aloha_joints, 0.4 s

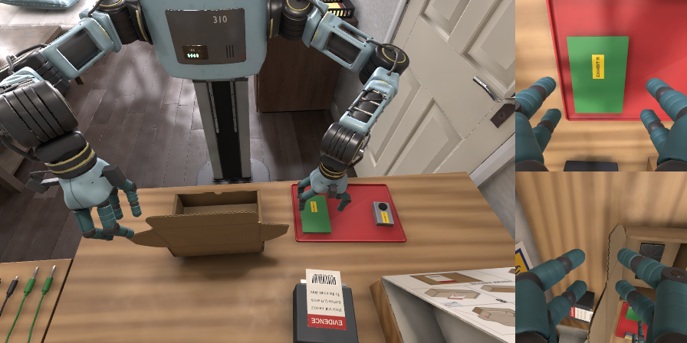R joints 85 29 -65 73 77 -96 -140, 605 -145 1046, 20 14 -97, -98 0 -20, 30, tips 19 -23 131, 19 23 132, -19 23 131, -19 -23 131. L joints 64 56 -70 99 76 -90 -55, 486 276 879, 0 0 -100, 8 100 0, 87, tips 18 51 131, 19 -52 131, -19 -51 131, -19 51 131. Torso joints 685. Base. Camera 836 86 1478, -61 4 -79, 6 100 0
[1.122, 0.984, -1.220, 1.721, 1.326, -1.573, -0.954, 0.78, 0.018, 0.051, 0.131, 0.019, -0.052, 0.131, -0.019, -0.051, 0.131, -0.019, 0.051, 0.131, 1.480, 0.502, -1.131, 1.276, 1.338, -1.673, -2.439, 0.27, 0.019, -0.023, 0.131, 0.019, 0.023, 0.132, -0.019, 0.023, 0.131, -0.019, -0.023, 0.131, 0.685, 0.000, 0.000, 0.000]

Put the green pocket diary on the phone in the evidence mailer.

[1.059, 0.961, -1.250, 1.682, 1.275, -1.493, -0.961, 0.69, 0.018, 0.049, 0.131, 0.019, -0.048, 0.131, -0.019, -0.048, 0.131, -0.019, 0.047, 0.131, 1.479, 0.501, -1.131, 1.276, 1.338, -1.672, -2.439, 0.27, 0.019, -0.023, 0.131, 0.019, 0.023, 0.132, -0.019, 0.024, 0.131, -0.019, -0.024, 0.131, 0.685, 0.000, 0.000, 0.000]
